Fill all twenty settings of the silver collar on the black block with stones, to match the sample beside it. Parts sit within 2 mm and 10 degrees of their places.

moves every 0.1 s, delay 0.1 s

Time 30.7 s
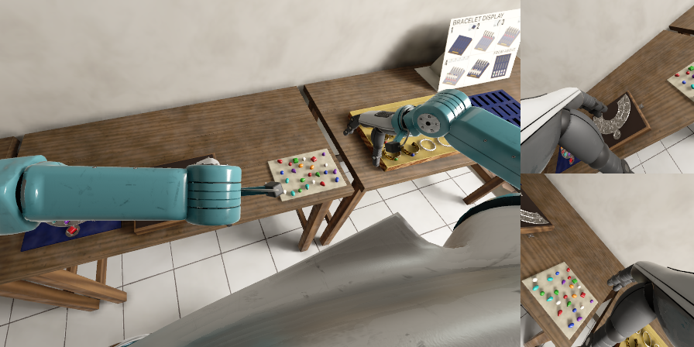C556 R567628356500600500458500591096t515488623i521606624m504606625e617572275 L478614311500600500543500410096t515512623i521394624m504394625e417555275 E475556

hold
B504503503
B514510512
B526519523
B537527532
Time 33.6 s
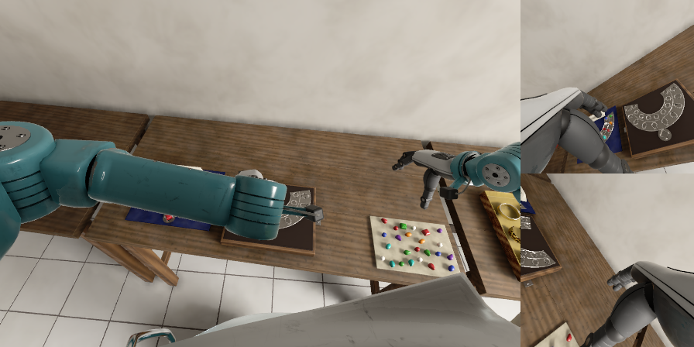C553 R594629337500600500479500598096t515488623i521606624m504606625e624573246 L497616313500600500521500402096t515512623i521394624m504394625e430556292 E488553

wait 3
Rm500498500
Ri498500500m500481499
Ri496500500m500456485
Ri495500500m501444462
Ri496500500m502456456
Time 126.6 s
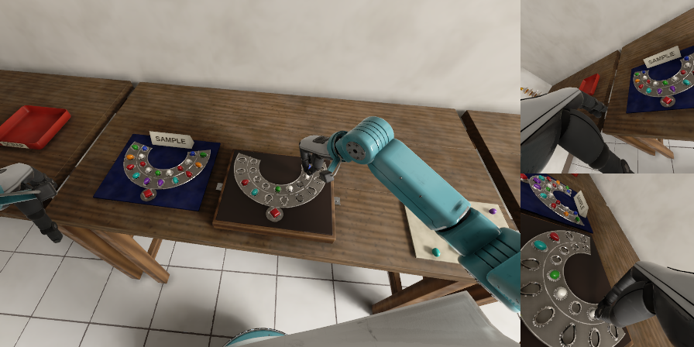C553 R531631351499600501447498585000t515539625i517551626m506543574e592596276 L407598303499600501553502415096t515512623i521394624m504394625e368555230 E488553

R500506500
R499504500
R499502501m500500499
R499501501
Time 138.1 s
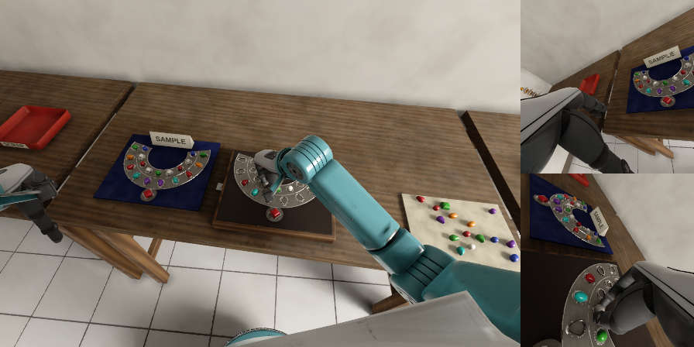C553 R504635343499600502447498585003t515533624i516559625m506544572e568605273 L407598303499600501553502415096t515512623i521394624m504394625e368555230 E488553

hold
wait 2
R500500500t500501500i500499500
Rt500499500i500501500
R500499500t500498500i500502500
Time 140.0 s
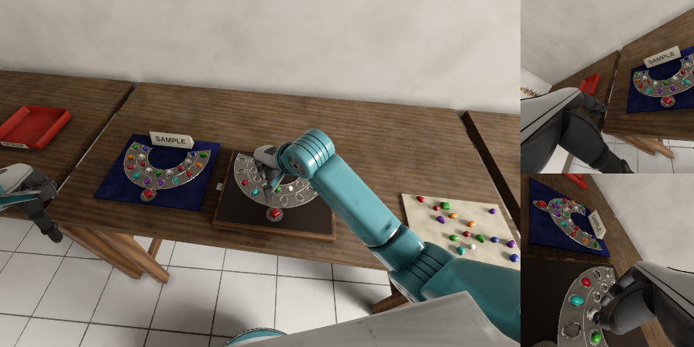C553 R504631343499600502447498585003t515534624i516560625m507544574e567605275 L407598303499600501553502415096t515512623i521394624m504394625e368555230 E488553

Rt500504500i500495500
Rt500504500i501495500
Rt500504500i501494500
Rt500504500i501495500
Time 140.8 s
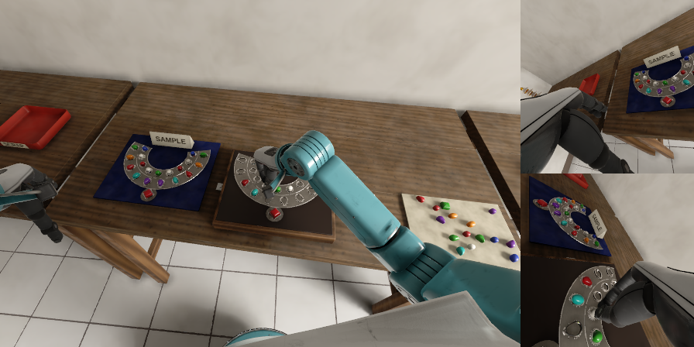C553 R504633343499600501447499585000t515539625i516552626m507544574e567605274 L407598303499600501553502415096t515512623i521394624m504394625e368555230 E488553

R499504501500500500500m500500498
R499502501
R499501501
R499501499
R500501498
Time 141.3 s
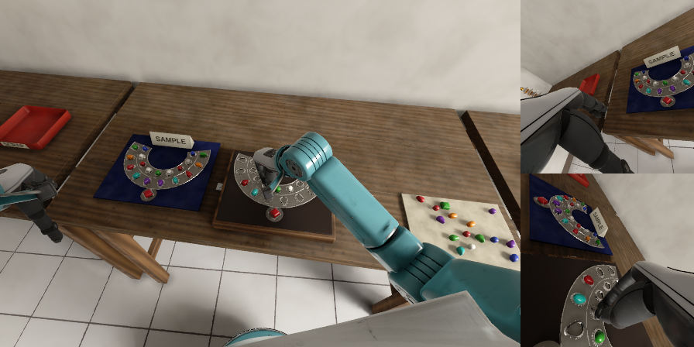C553 R503633343499600501447499585000t515539624i517551626m507544572e567605274 L407598303499600501553502415096t515512623i521394624m504394625e368555230 E488553

R501501498
R502501499
R502501501
R501501502
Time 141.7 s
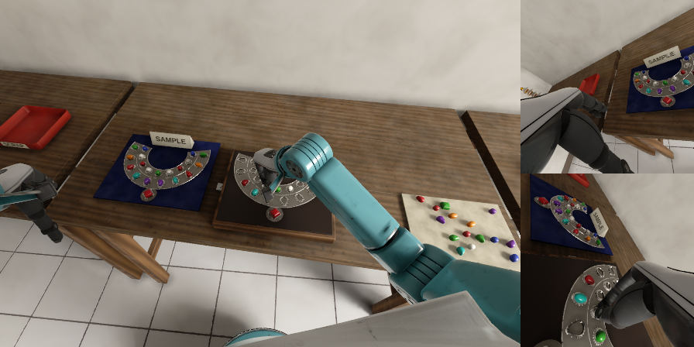C553 R503633343499600501447499585000t515539624i517552626m507544572e568605274 L407598303499600501553502415096t515512623i521394624m504394625e368555230 E488553

R500501501
hold
hold
R500496500t500502500i500499500
R501491500t500497500i499505501m500500501
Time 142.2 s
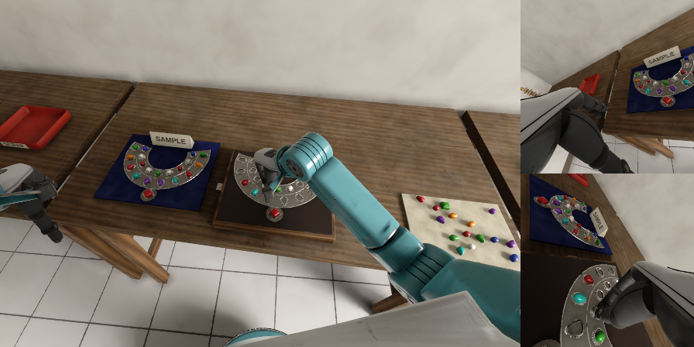C553 R504633343499600501447499585000t515539624i517551626m507544572e567605274 L407598303499600501553502415096t515512623i521394624m504394625e368555230 E488553

R506486501500502500500t500492500i498513501m500500502
R515483502500503500500t500490500i498513501
R530482503500505500500t500492500i498514500
R545482503500507500500
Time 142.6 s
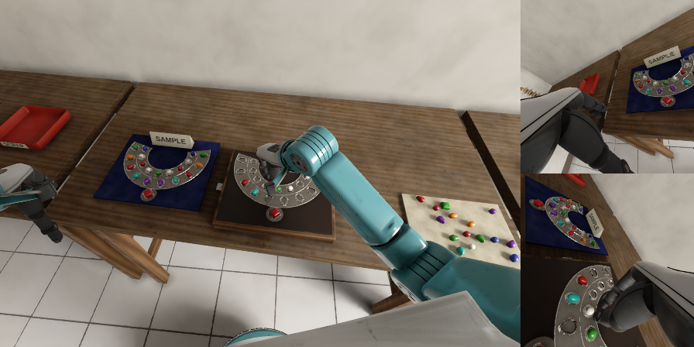C553 R508627343499600501450499586004t515532625i515559627m507544574e571604275 L407598303499600501553502415096t515512623i521394624m504394625e368555230 E488553

R553485502500508500500
R555488501500507500500i500501499
R556490500500507500500
R556491499500507500500
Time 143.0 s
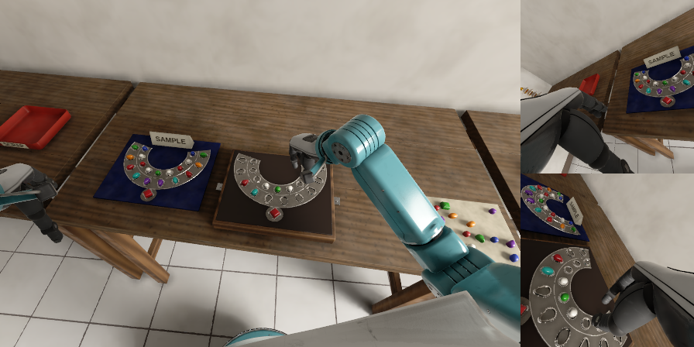C553 R530621344499600502459498591011t515529625i515566626m507544574e585602270 L407598303499600501553502415096t515512623i521394624m504394625e368555230 E488553

R556493497499508499500
R556494495499508499500
R555495493500507500500
R555496492500507500500
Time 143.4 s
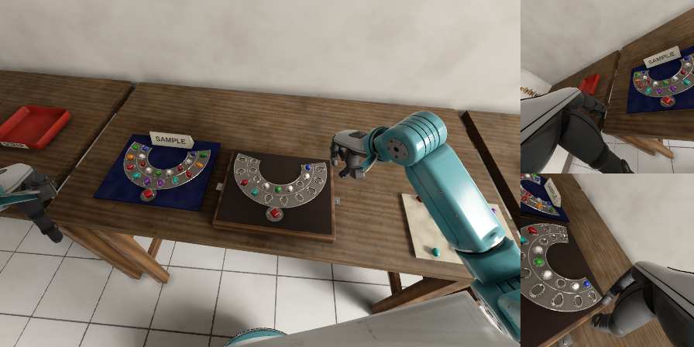C553 R553618342499600501470499595010t515529625i515565626m507544574e599598261 L407598303499600501553502415096t515512623i521394624m504394625e368555229 E488553

R555497490500508499500
R556498488500508499500e520490471
R555500487500507500500
R554502485499507500500
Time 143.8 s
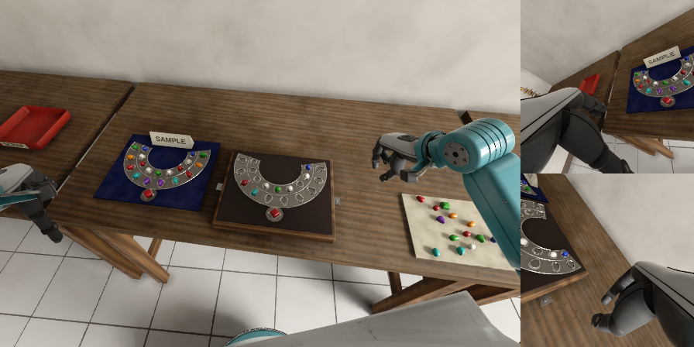C553 R577617338500600502480498598010t515529625i515565626m507544574e608593249 L407598303499600501553502415096t515512623i521394624m504394625e368555229 E488553

R554503483499508499500
R553504482500508499500
R552505480500508500500
R552507478500508500500
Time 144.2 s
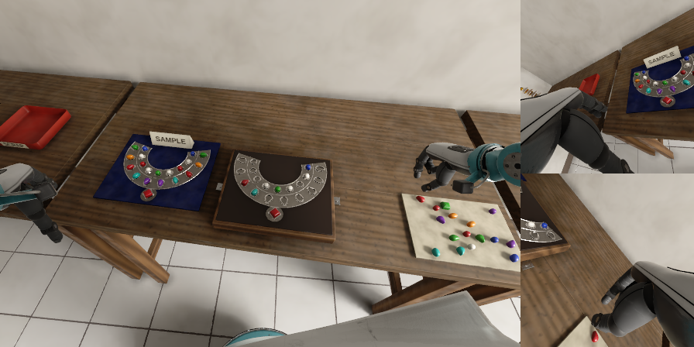C553 R599618331500600502491498600010t515529625i515565626m507544574e612590236 L407598303499600501553502415096t515512623i521394624m504394625e368555229 E488553

R551508477500507499500
R550509476499507499500
R549510474499508499500
R548511473500508500500
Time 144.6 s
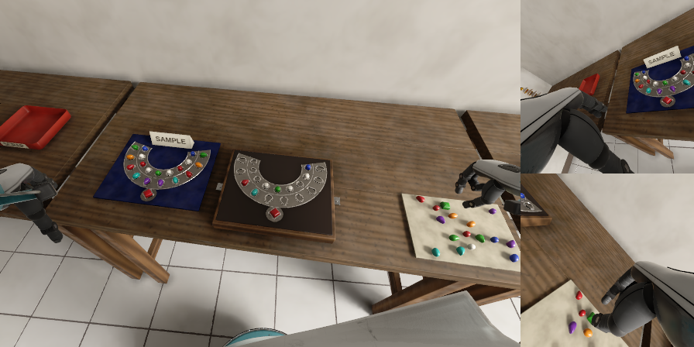C553 R620621321500600501501499600010t515529625i515565626m507544574e611588226 L407598303499600501553502415096t515512623i521394624m504394625e368555230 E488553

R547515472500507500500
R543519474500506499500
R531521480500506499500
R517520488
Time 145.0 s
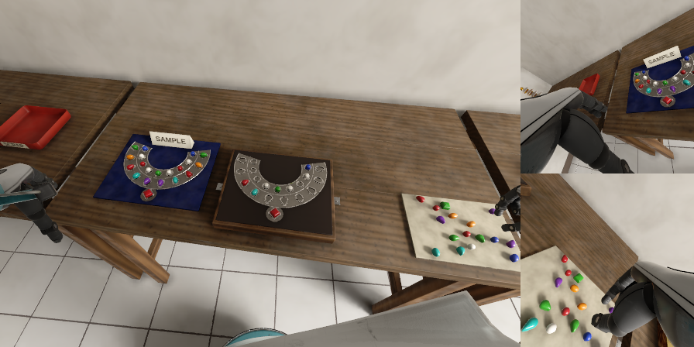C553 R639628310500600502511498599010t515529625i515565626m507544574e609588220 L407598303499600501553502415096t515512623i521394624m504394625e368555230 E488553

R507513495499502500500
hold
hold
hold
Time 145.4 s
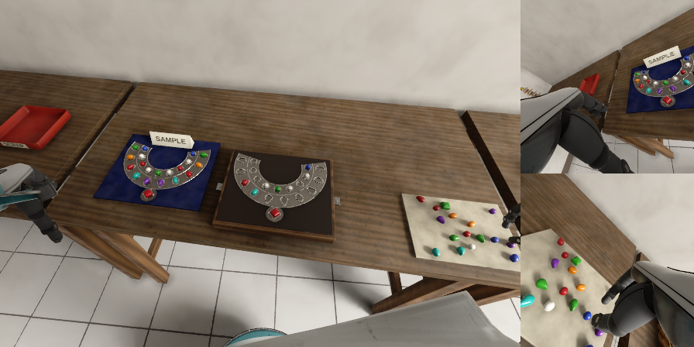C553 R642633308500600501514499599010t515529625i515565626m507544574e609588219 L407598303499600501553502415096t515512623i521394624m504394625e368555230 E488553

hold
R500508500
R500516501
R500520501
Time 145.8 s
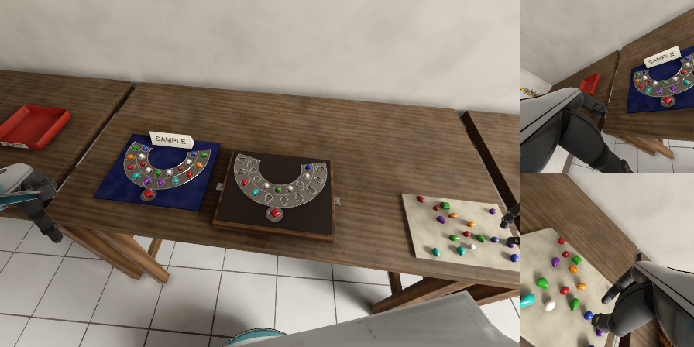C553 R642636308500600501514499599010t515529625i515565626m507544574e608589220 L407598303499600501553502415096t515512623i521394624m504394625e368555230 E488553

R500517501
R500513500
R500510500
R500507499
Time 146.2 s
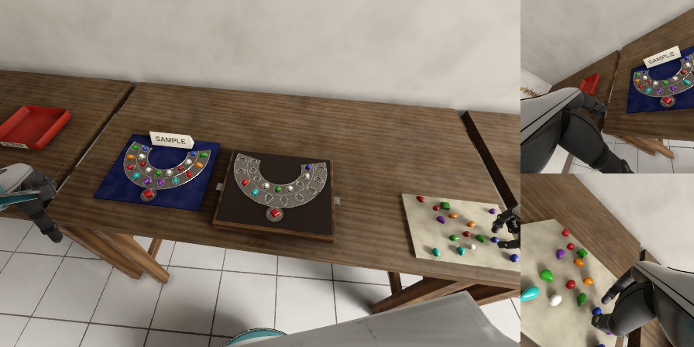C553 R642642308500600501514499599010t515529625i515565626m507544574e607591221 L407598303499600501553502415096t515512623i521394624m504394625e368555230 E488553

R500505500
hold
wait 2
Rt500506500i501493500
hold
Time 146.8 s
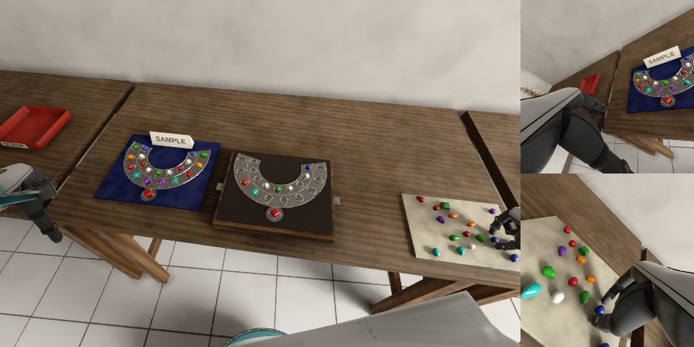C553 R642643308500600501514499599010t515529625i515565626m507544574e606591221 L407598303499600501553502415096t515512623i521394624m504394625e368555230 E488553

Rt500506500i501492500
Rt500505500i501492500
Rt500502499i500496498
Rm500500499
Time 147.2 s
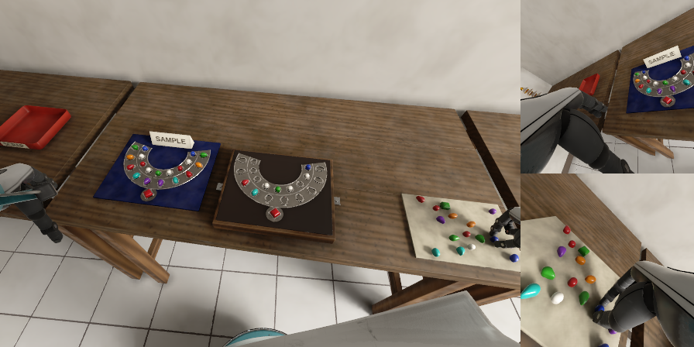C553 R642643308500600501514499599002t515534625i516559627m507544574e607591221 L407598303499600501553502415096t515512623i521394624m504394625e368555230 E488553

R500502499
Ri500498499m500500498
R500502500
hold
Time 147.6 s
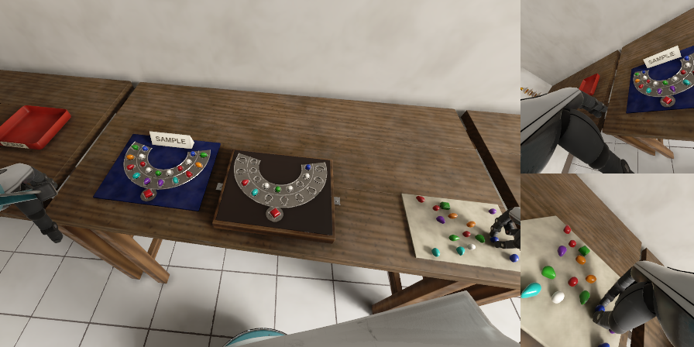C553 R642643308500600501514499599003t515534624i516559625m507544573e606591221 L407598303499600501553502415096t515512623i521394624m504394625e368555230 E488553

R500501500
R500500500
R500497500
R500495500
R500491500
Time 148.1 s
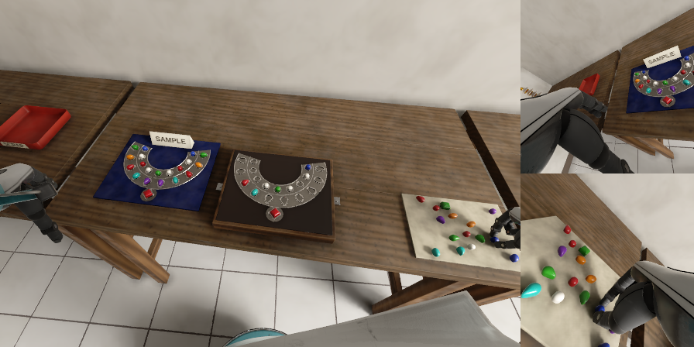C553 R642642308500600501514499599003t515533624i516559626m507544572e607591221 L407598303499600501553502415096t515512623i521394624m504394625e368555230 E488553

R499487500501498500500
R497486501501496500500e502498499
R494489503500495500500
R484492507500495500500
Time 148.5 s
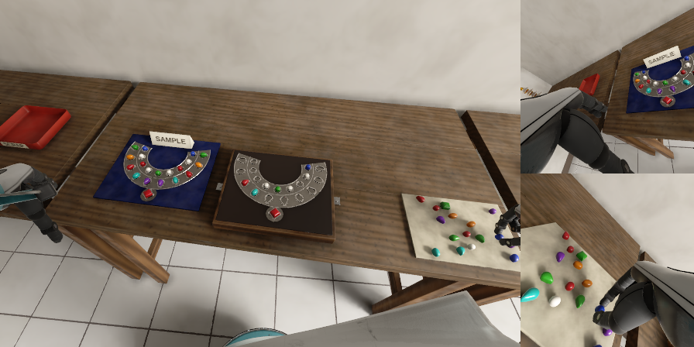C553 R641637308500600502510498599003t515533624i516559626m507544572e608590220 L407598303499600501553502415096t515512623i521394624m504394625e368555230 E488553

R471494511500494500500
R459494515500494500500
R453492518500494500500
R450490519500494500500
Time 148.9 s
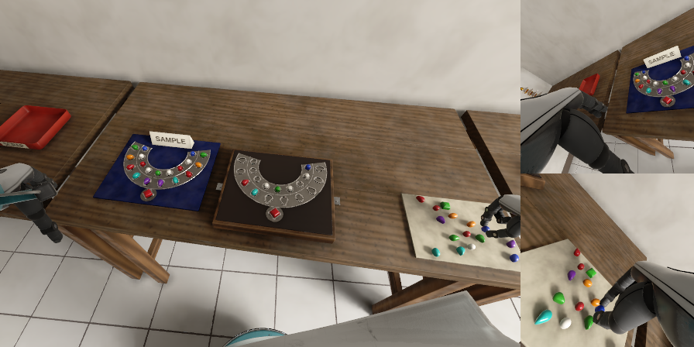C553 R628634313500600501502499600003t515533624i516559626m507544572e606591221 L407598303499600501553502415096t515512623i521394624m504394625e368555230 E488553

R449490520500494500500
R449490520500494501500
R449490520500494501500
R449490519500494500500
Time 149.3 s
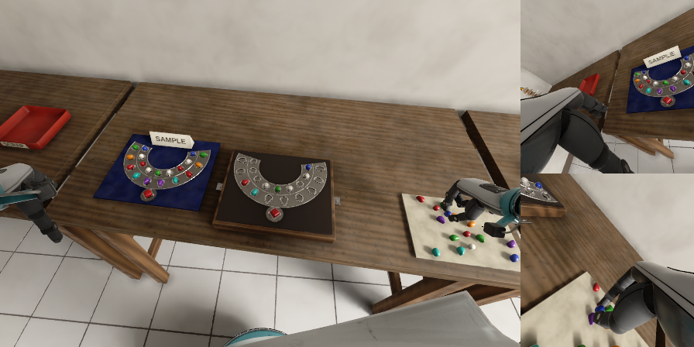C553 R607630322500600501494499600003t515533624i516559626m507544572e605595228 L407598303499600501553502415096t515512623i521394624m504394625e368555230 E488553

R449491519500493500500e492511525
R449493520500493501500
R449497520500494501500
R450499519500494500500
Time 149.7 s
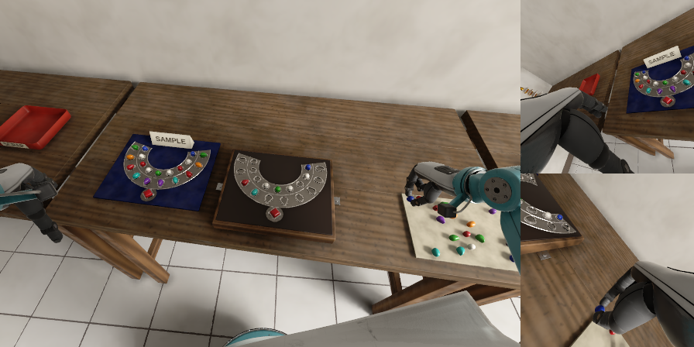C553 R585627330500600501484499599003t515533624i516559626m507544572e601599239 L407598303499600501553502415096t515512623i521394624m504394625e368555230 E488553

R449500519500494500500
R449500519500494501500
R449500520501494501500
R450500520501494500500
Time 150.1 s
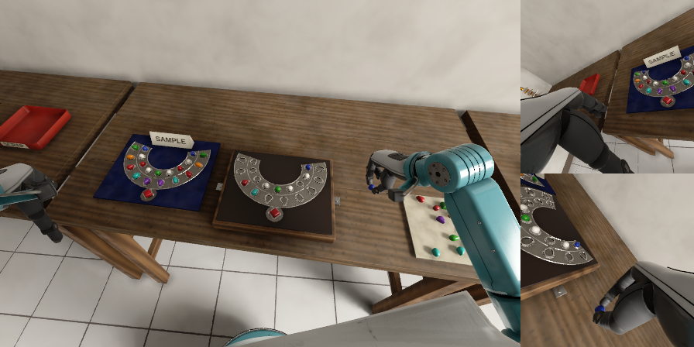C553 R564627338500600501476499597003t515533624i516559626m507544572e593603252 L407598303499600501553502415096t515512623i521394624m504394625e368555230 E488553

R449500519500494500500
R449500519500494501500
R449499520500494501500
R449499520500493500500
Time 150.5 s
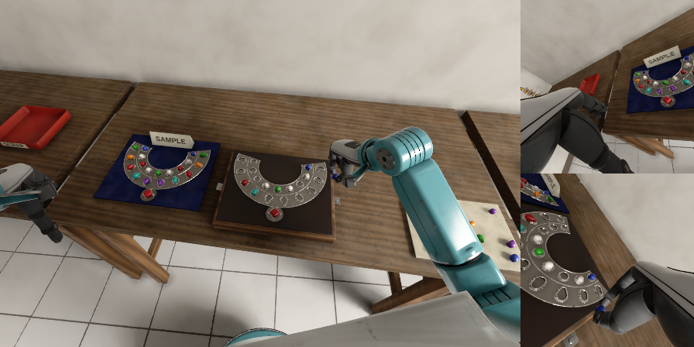C553 R542627346500600501468499595003t515533624i516559626m507544572e581605266 L407598303499600501553502415096t515512623i521394624m504394625e368555230 E488553

R449500519501493500500
R450500519501494501500
R449500519500494501500
R449499519500494500500e471489529
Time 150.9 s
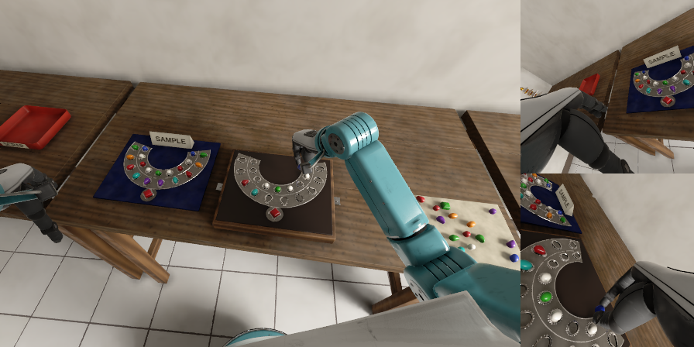C553 R521627354500600501459499591003t515533624i516559626m507544572e567604277 L407598303499600501553502415096t515512623i521394624m504394625e368555230 E488553

R449500519501494500500e478484531
R454502518501494501500e486480531
R463504515500495501500e491480527
R475506510500496501500e496484520
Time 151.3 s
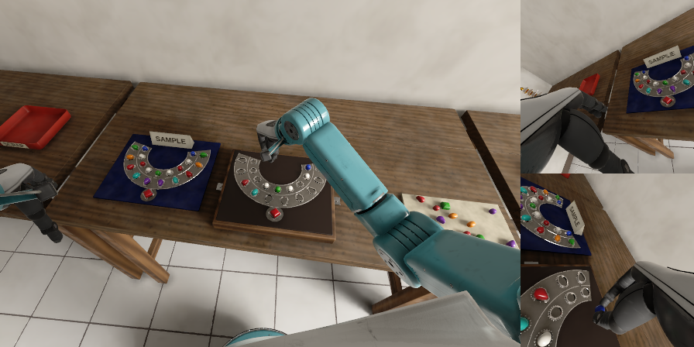C553 R501628362500600501451499587003t515533624i516559626m507544572e560596290 L407598303499600501553502415096t515512623i521394624m504394625e368555230 E488553

R485508506500496501500e499491512
R493508503e501496505
hold
hold
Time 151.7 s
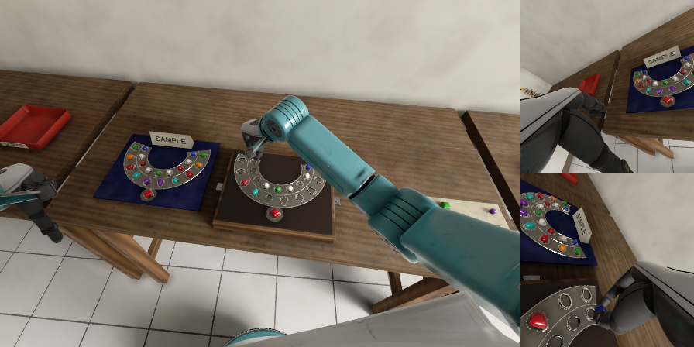C553 R495630364499600501447499585003t515533624i516559626m507544572e559593293 L407598303499600501553502415096t515512623i521394624m504394625e368555230 E488553

hold
hold
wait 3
R500504500
R500508499
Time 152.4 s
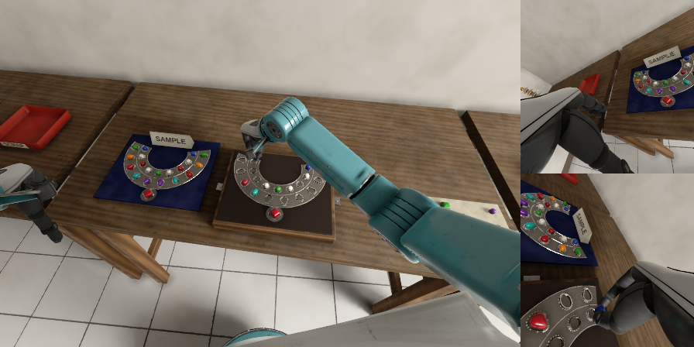C553 R495631364499600501448499585003t515533624i516559626m507544572e560593293 L407598303499600501553502415096t515512623i521394624m504394625e368555230 E488553

R500509499
R500507499501500500500
R500506500
R500505500
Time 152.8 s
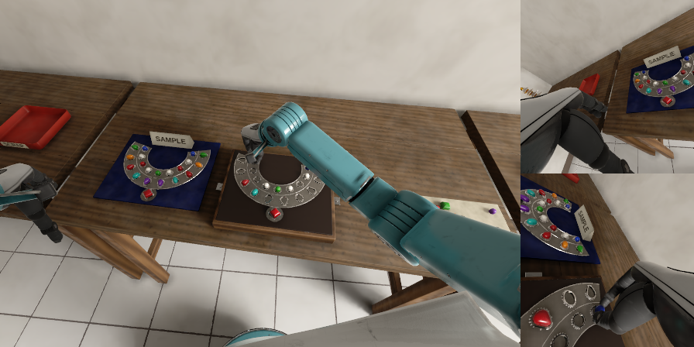C553 R495634364499600501447498585003t515533624i516559626m507544572e560594292 L407598303499600501553502415096t515512623i521394624m504394625e368555230 E488553

R500504500
R500503500
hold
hold
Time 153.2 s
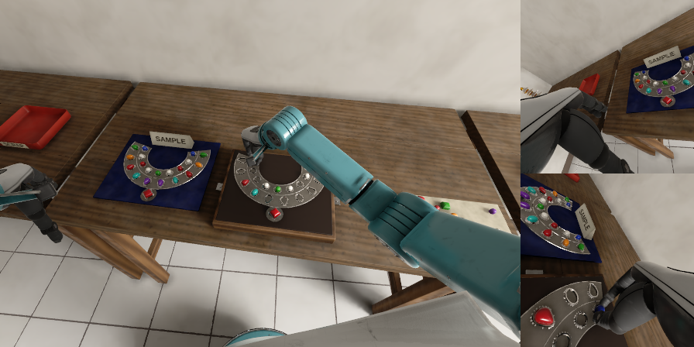C553 R495635364499600502448498585003t515533624i516559626m507544572e559594292 L407598303499600501553502415096t515512623i521394624m504394625e368555230 E488553

Rt501502500i500498500
R500500500t500501500i500499500
Rt500499500i500501500
R500499500t500498500
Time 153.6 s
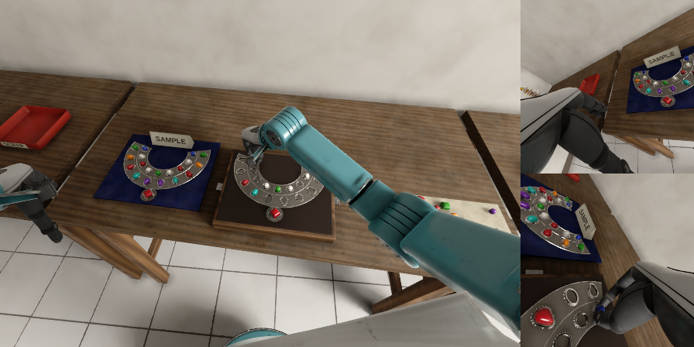C553 R495635364499600502448498585003t515533625i516559626m507544572e559594292 L407598303499600501553502415096t515512623i521394624m504394625e368555230 E488553

R500496500t500498500i500502500
R501491500t500497500i500503500
R505485500t500497500i499505500m500500501
R512480499500501500500
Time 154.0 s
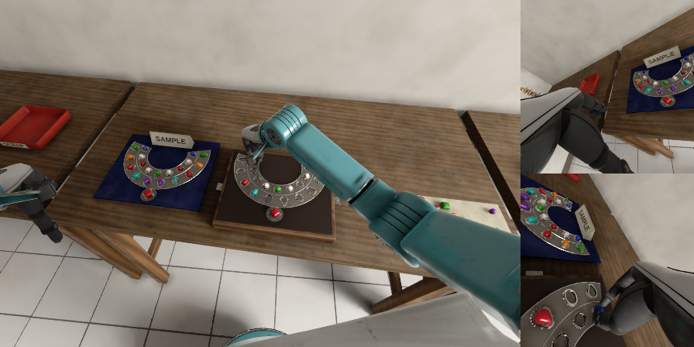C553 R495633364499600502447498585007t515530625i516561626m507544572e560594292 L407598303499600501553502415096t515512623i521394624m504394625e368555230 E488553

R528478497m500500502
R544479495500502500500
R553483493
R555486491499502500500
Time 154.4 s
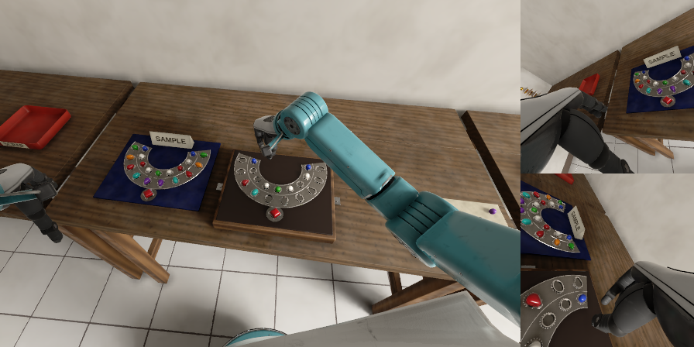C553 R509624363499600502449498586010t515529625i515564626m507544574e574594290 L407598303499600501553502415096t515512623i521394624m504394625e368555230 E488553

R555489489499502499500
R555491488
R556493487499502500500
R556494485499502500500
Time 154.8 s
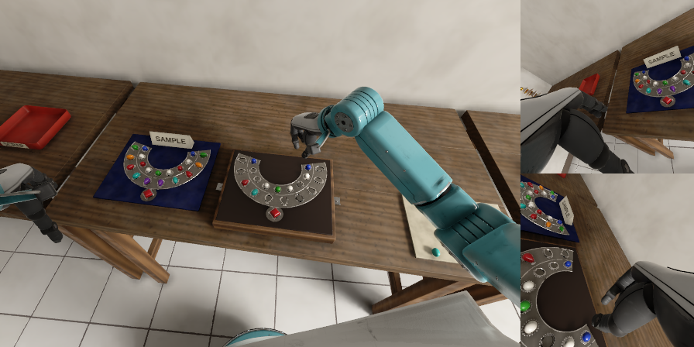C553 R532619358499600502451498587010t515529625i515564626m507544574e592592282 L407598303499600501553502415096t515512623i521394624m504394625e368555229 E488553

R555495483500502500500
R554496482500502500500
R553497480
R553498478499502500500
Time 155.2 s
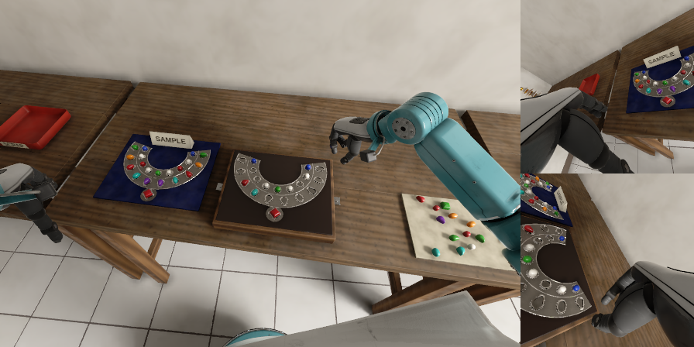C553 R555617351499600502454498589010t515529625i515564626m507544574e610585270 L407598303499600501553502415096t515512623i521394624m504394625e368555229 E488553

R552500476
R551501475499502499500
R550502473500502499500e522479458
R550504472e513488455
